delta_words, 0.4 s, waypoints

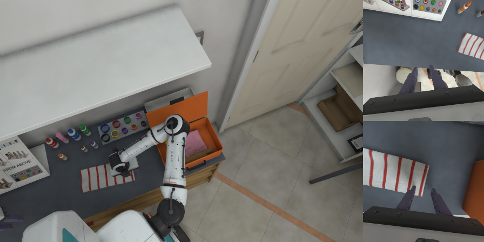R -266 1243 257, 5 100 2, 94 -5 32, 52. L -708 1089 15, 9 100 3, 79 -8 61, 40. Base. Camera 1281, 0 91 40, 100 1 0

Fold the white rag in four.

R left 16 up 19 away 13 tipnear 1 cw 4 tipleft 2 L right 0 tipaway 0 B500500500
